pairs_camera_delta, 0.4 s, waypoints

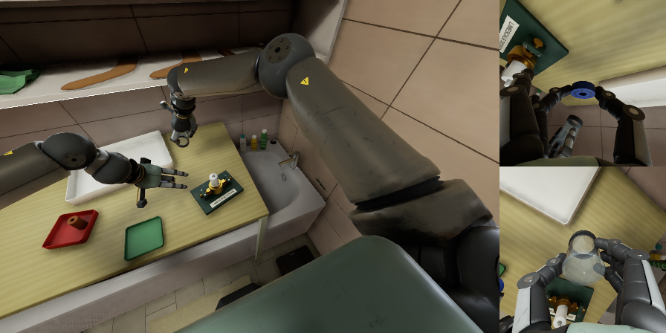R -286 -130 710, -36 37 86, 43 -75 50, 47, tips 0 -32 145, 23 26 145, 0 33 146, -23 24 145. L -322 52 623, 2 21 98, -100 -1 3, 30, tips 0 25 144, 23 -79 145, 0 -22 146, -23 -79 145. Base. Camera 664, 0 -67 -75

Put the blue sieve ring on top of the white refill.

R: position x=+1 y=+0 z=+0 grip=-15 thumb thumb_x=+0 thumb_y=+15 thumb_z=-3 index index_x=+0 index_y=-5 index_z=-1 middle middle_x=+0 middle_y=-15 middle_z=-4 ring ring_x=+0 ring_y=-2 ring_z=-1 | L: position x=+133 y=-35 z=+26 rotation rx=+0.1 ry=+8.7 rz=+9.8 grip=-15 thumb thumb_x=+0 thumb_y=-10 thumb_z=-3 index index_x=+0 index_y=+0 index_z=+0 middle middle_x=+0 middle_y=+14 middle_z=-5 ring ring_x=+0 ring_y=+0 ring_z=+0 | base forward=+0 left=+0 turn_left=+0.0
